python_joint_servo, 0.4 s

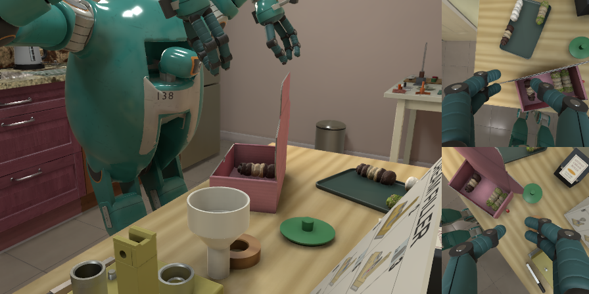R joints 78 69 -34 108 103 -93 81, 457 -182 335, 15 37 -92, 93 -38 0, 28, tips 0 -23 145, 12 22 146, -12 22 146. L joints 144 63 -107 129 -78 79 7, 387 157 328, 37 23 -90, 21 -96 -16, 43, tips 0 31 145, 12 -29 147, -12 -29 146. Torso joints 473. Base. Camera 959 -701 403, -65 70 -30, 73 68 0
right.servo_j([1.363, 1.205, -0.588, 1.880, 1.795, -1.626, 1.409])
right.gripper.move(0.028)
right.move_thumb(0.000, -0.023, 0.145)
right.move_index(0.012, 0.022, 0.146)
right.move_middle(-0.012, 0.022, 0.146)
left.servo_j([2.513, 1.094, -1.863, 2.252, -1.366, 1.378, 0.130])
left.gripper.move(0.043)
left.move_thumb(0.000, 0.031, 0.145)
left.move_index(0.012, -0.029, 0.147)
left.move_middle(-0.012, -0.029, 0.146)
torso.move(0.473)
base.move(0.000, 0.000, 0.000)

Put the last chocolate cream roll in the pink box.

right.servo_j([1.366, 1.207, -0.587, 1.881, 1.796, -1.628, 1.411])
right.move_thumb(0.000, -0.024, 0.145)
left.servo_j([2.345, 1.291, -1.947, 2.207, -1.645, 1.203, -0.156])
left.gripper.move(0.044)
left.move_middle(-0.012, -0.030, 0.146)
